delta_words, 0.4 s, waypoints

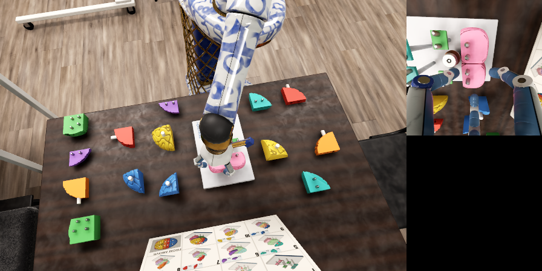R 20 711 204, 3 100 -2, -32 -1 -95, 63, tips 0 -40 146, 35 20 146, -34 20 146. Base. Camera 1566, -3 92 38, 100 3 0

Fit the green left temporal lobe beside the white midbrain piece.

R up 39 tipaway 0 open 1t500500500i500500500m500500500 B500500500
